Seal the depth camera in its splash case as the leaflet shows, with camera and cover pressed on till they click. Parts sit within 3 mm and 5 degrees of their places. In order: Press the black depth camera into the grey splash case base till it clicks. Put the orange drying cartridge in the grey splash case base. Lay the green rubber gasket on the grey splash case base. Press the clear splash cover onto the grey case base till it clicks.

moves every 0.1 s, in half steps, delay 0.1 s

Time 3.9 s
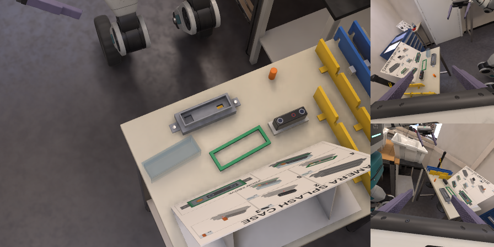C568 R445776444590542490501477403128e364802499 L580759467443554438446532578128e613756576

hold
B504500500
B516500500
B531500500
B544500500
B553500500
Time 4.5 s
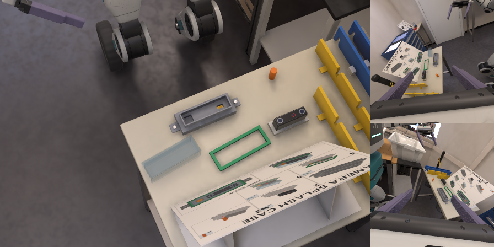C568 R448776436590542490500476403128e367802492 L583759458443554438445532577128e616756570

B557500500
B556500500
B550500500
B540500500
B527500500
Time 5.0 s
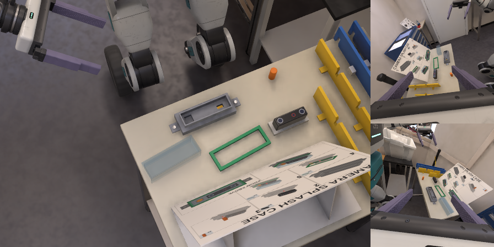C568 R458776408590542491501477403128e377802465 L593760430443554438446532578128e626756542

B512500500
hold
hold
hold
hold
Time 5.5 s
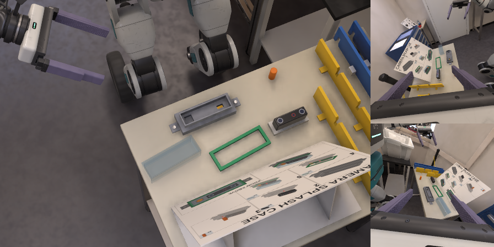C568 R459776404590542491501477403128e379802458 L595759426443554438446532578128e628756535

hold
hold
R518512495501496503500
R537526486503492507500
R556538478506488509500
R568546474507486511500
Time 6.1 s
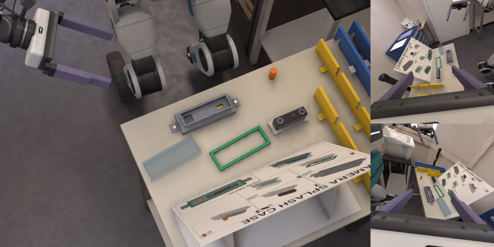C568 R464779402590544494504478403128e378800455 L595759426443554438446532578128e628756535

R575552471506484513500e509464433
R576554470506484513500e536486421
R579554469507484511500e557504417
R579554469509484513500e573514421
R579554469508484514500e585518426
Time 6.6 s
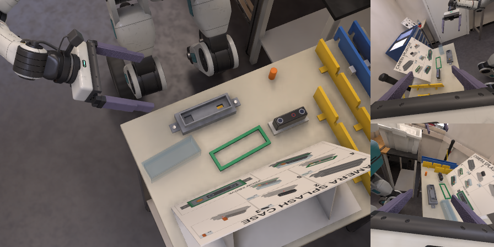C568 R484793394584554511522486403128e385794436 L595759426443554438446532578128e628756535

R579554469506486513500
R577554471506486513500
R574550473506484513500
R562540477505488510500
R544528483503492507500
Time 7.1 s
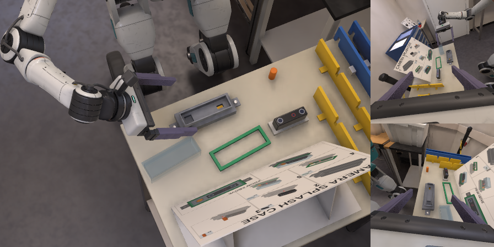C568 R505807387573562529538497408128e410796418 L595759426443554438446532578128e628756535

R522516491500496504500
hold
R501500498
hold
R504500500500500500460
